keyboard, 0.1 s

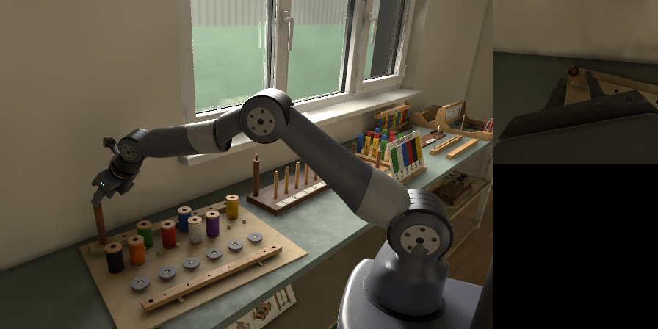R -389 466 884, -58 77 27, 42 0 91, 40. Base. Camera 649, 0 38 92, 100 -1 0

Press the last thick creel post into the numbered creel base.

> a3 f5 w2
